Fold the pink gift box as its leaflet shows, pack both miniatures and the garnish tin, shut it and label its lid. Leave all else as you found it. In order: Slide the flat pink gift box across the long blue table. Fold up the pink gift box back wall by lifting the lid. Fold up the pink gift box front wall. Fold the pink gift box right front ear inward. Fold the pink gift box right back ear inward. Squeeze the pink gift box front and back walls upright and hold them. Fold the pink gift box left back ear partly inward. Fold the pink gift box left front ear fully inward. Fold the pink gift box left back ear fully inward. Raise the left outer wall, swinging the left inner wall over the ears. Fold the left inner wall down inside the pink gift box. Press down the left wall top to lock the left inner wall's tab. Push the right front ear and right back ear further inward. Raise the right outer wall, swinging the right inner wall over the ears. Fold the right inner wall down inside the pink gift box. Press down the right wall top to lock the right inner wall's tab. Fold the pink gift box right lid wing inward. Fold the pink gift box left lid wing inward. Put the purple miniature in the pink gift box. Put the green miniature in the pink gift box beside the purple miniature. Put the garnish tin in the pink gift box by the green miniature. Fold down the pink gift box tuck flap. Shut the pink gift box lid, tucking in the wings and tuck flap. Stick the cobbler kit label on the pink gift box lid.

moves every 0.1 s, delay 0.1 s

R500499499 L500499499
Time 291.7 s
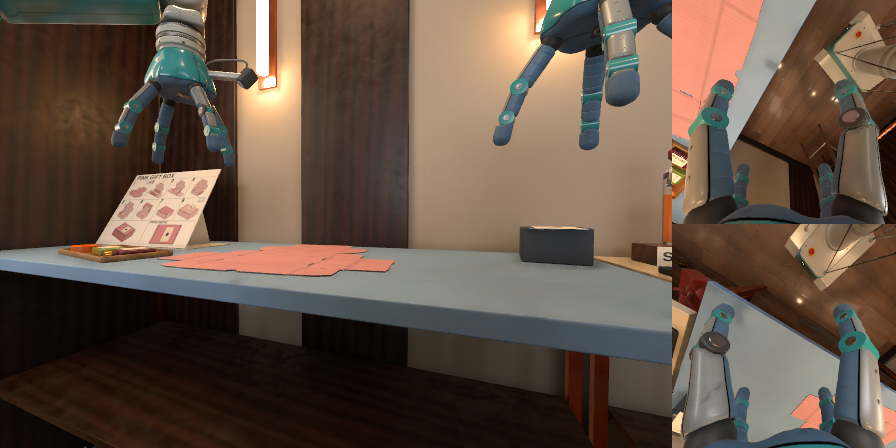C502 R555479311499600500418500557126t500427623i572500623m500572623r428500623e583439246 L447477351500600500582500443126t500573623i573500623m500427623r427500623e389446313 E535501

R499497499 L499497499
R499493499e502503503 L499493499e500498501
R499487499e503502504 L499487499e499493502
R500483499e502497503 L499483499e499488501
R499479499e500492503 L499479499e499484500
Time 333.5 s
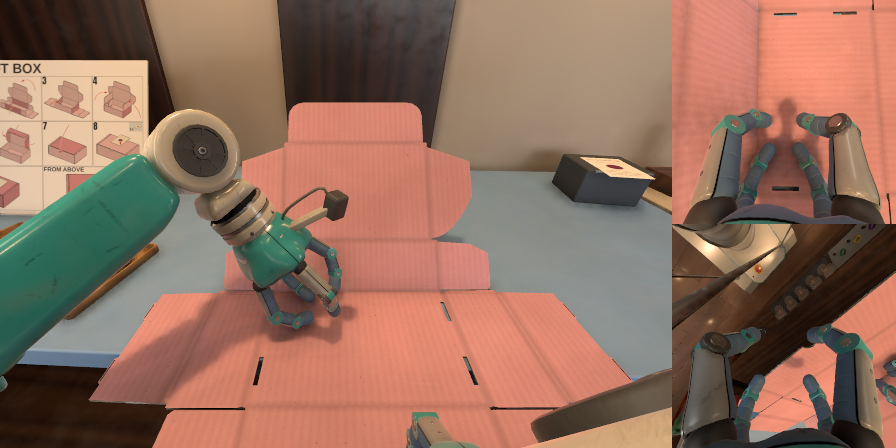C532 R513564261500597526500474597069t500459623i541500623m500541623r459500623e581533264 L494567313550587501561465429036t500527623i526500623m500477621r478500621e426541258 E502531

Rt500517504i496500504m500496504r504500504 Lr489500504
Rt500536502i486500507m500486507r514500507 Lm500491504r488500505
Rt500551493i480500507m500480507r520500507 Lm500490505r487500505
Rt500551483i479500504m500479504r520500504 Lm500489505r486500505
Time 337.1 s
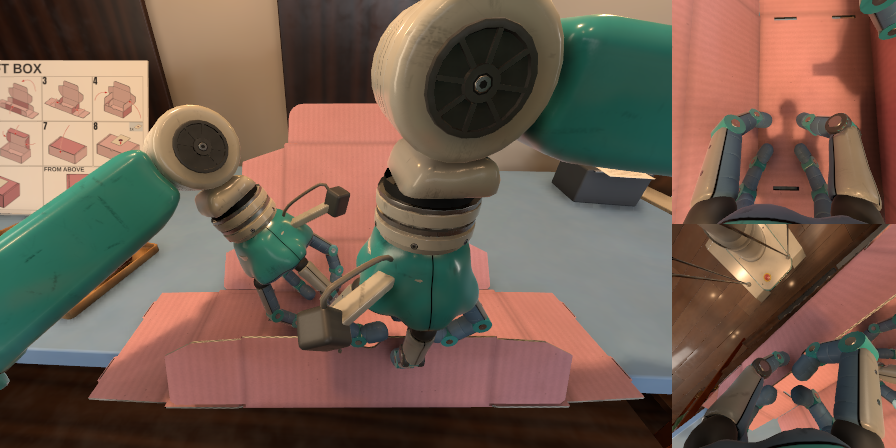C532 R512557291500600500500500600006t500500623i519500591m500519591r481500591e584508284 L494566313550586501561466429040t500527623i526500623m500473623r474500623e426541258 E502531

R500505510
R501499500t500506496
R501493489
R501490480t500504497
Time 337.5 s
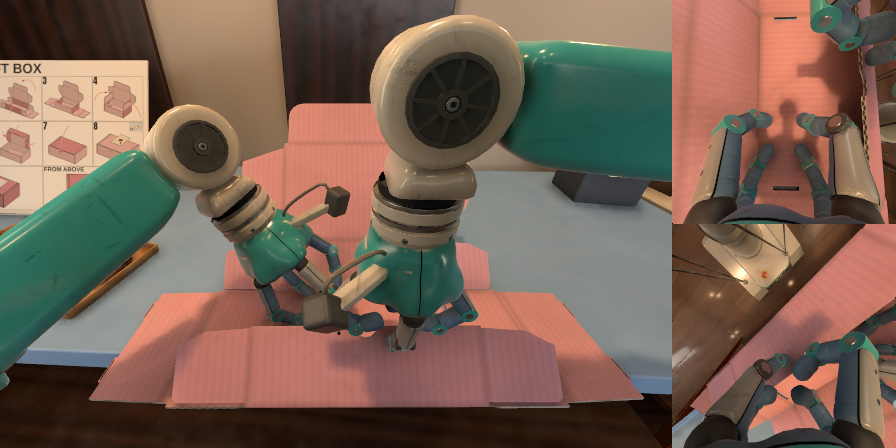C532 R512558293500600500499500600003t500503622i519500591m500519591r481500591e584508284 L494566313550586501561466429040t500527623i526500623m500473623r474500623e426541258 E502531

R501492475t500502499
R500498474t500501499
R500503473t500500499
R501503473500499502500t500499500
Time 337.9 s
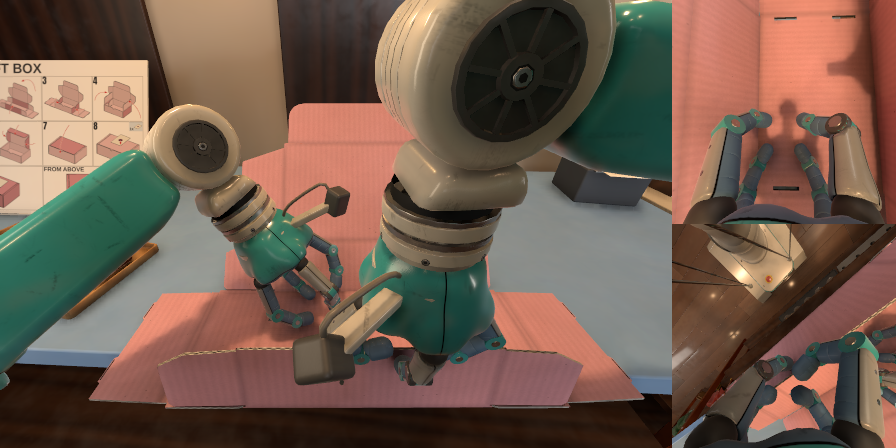C532 R512555283500600500500500600001t500505620i519500591m500519591r481500591e585510283 L494566313550586501561466429040t500527623i526500623m500473623r474500623e426541258 E502531

R501499474500497505500t500497502
R503490479501492510500t500496503
R507477488502485515500t500496503
R510470498503480518500
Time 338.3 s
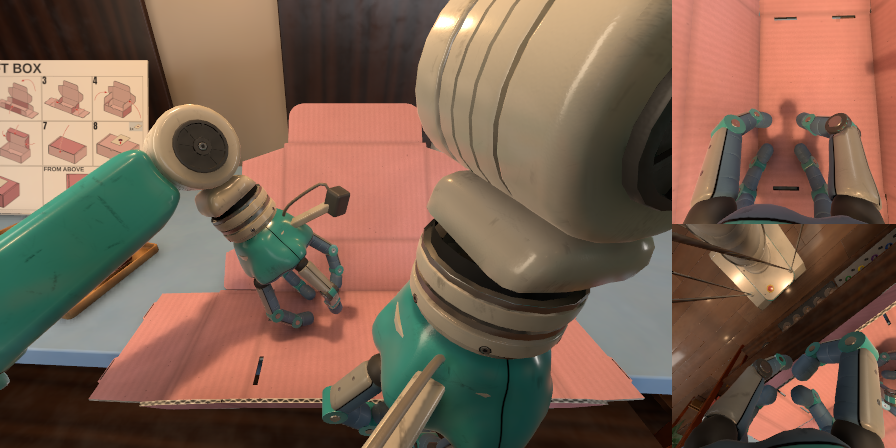C532 R513554272492600501494498600003t500503621i519500591m500519591r481500591e588513280 L494566313550586501561466429040t500527623i526500623m500473623r474500623e426541258 E502531

R513472506504476518500e545487487
R512479509504480514500e537490486
R506489506502490507500
hold
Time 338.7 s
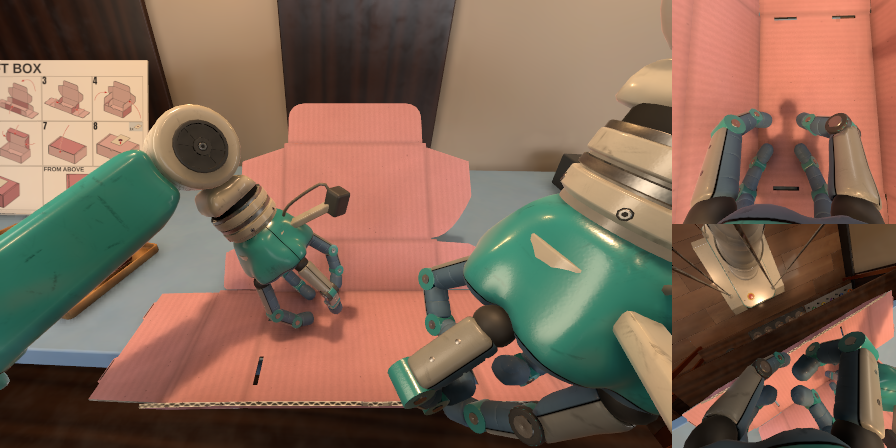C532 R518542273466594501464487592006t500500623i519500591m500519591r481500591e606508275 L494566313550587501561466429040t500527623i526500623m500473623r474500623e426541258 E502531

R499500501500499500500
hold
hold
Rt500500498i493500502m500493502r507500502
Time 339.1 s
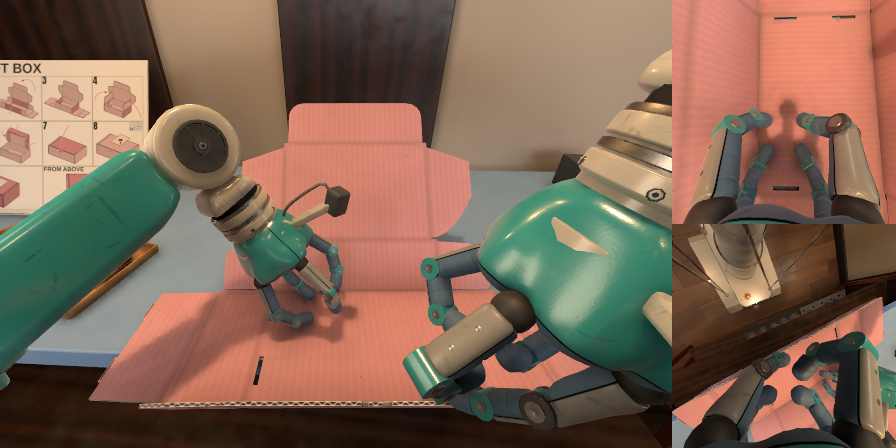C532 R517542273466594500463486592006t500500623i519500591m500519591r481500591e607508275 L494566313550586501561466429040t500527623i526500623m500473623r474500623e426541258 E502531

Rt500485504i494500503m500494503r506500503
Rt500484504i505500506m500505506r495500506
Rt500485503i509500508m500509508r491500508
Rt500484501i510500508m500510508r490500508
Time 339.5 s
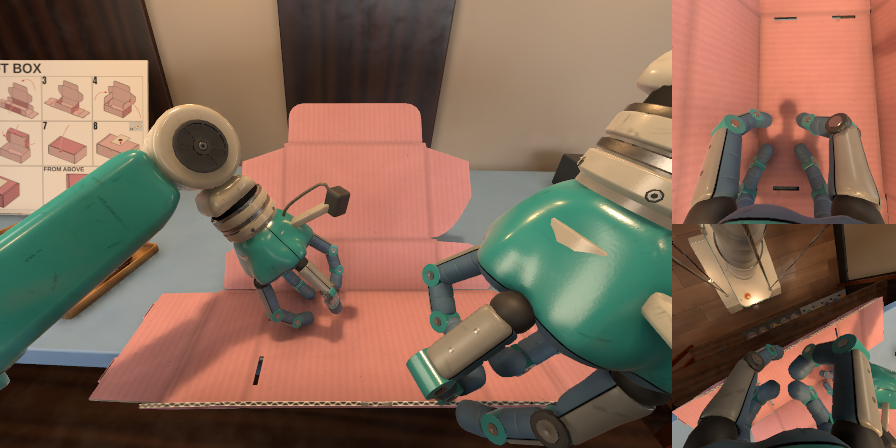C532 R517542273466594500463486592020t500486626i520500596m500520597r480500597e607508275 L494566313550586501561466429040t500527623i526500623m500473623r474500623e426541258 E502531

Rt500484501i506500506m500507506r493500506
Rt500485500i505500506m500505506r495500506
Rt500485499i504500505m500504505r496500505
Rt500485498i504500505m500504505r496500505
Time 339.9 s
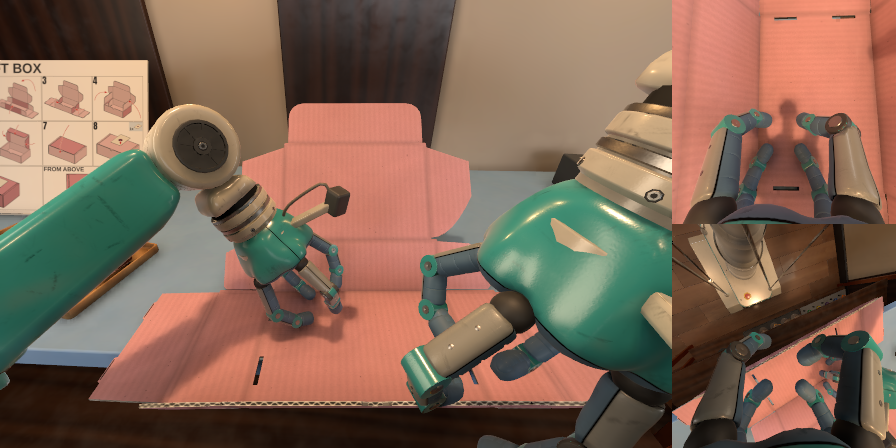C532 R517542273466594500463486592046t500468627i527500604m500527605r473500605e607508275 L494566313550586501561466429040t500527623i526500623m500473623r474500623e426541258 E502531

Rt500485497i504500505m500504505r496500505
Rt500482497i504500505m500504505r496500505
Rt500485498i504500505m500504505r496500505
Rt500490499i504500504m500504504r496500504
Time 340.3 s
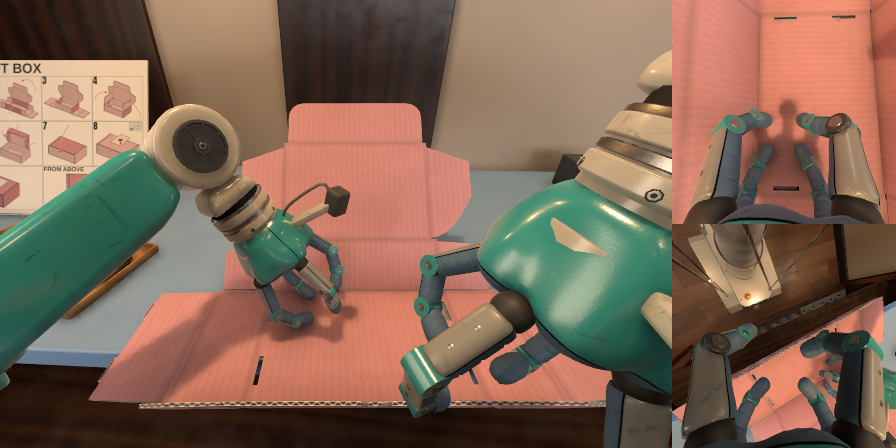C532 R517542273466594500463486592070t500448624i532500610m500532611r468500611e606508275 L494566313550586501561466429040t500527623i526500623m500473623r474500623e426541258 E502531

Ri505500504m500505504r495500504
R500500502i505500504m500505504r495500504
Ri505500504m500505504r495500504
Ri505500504m500505504r495500503
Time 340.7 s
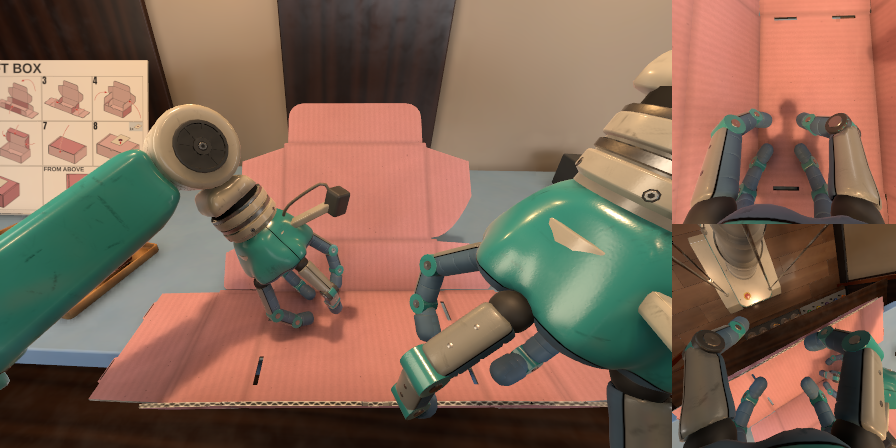C532 R517542274466594500463486592080t500444623i537500615m500538616r462500616e607508275 L494566313550586501561466429040t500527623i526500623m500473623r474500623e426541258 E502531

Ri505500503m500505503r495500503
Ri506500503m500506503r494500503
Ri506500503m500506503r494500503
R511501504501499504500i506500503m500506503r494500503
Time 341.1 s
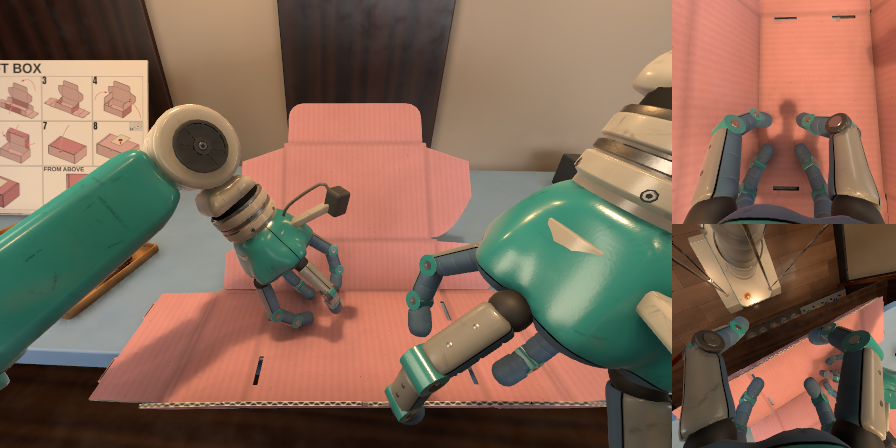C532 R517542274466594500463486592087t500444623i544500619m500544620r456500619e607508275 L494566313550586501561466429040t500527623i526500623m500473623r474500623e426541258 E502531

R530503509502496511500i506500502m500506502r494500502
R545505511504493515500i506500502m500506502r494500502
R549506512504492517500i506500502m500506502r494500502
R547506513504492517500i506500502m500506501r494500502
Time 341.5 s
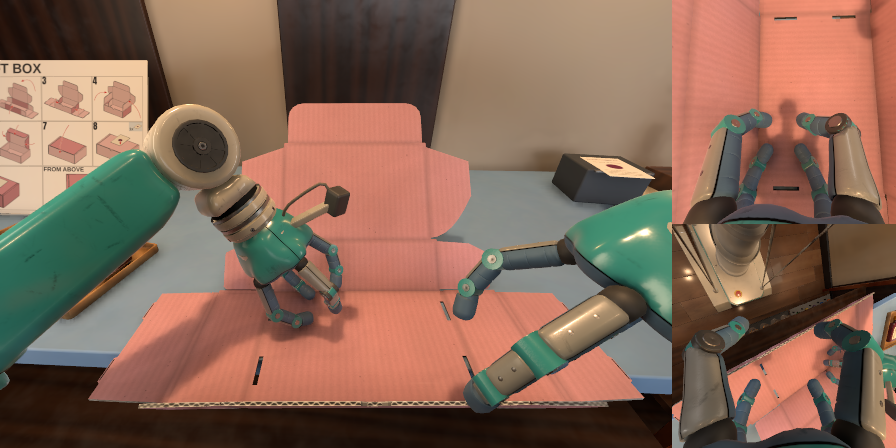C532 R533544278448585501459475588094t500444623i551500622m500552622r448500622e630502255 L494566313550587501561466429040t500527623i526500623m500473623r474500623e426541258 E502531

R547505514504492517500i505500501m500504501r495500501
R543506516505493519500
R535508520505494522500
R521514519505496520500m500501500
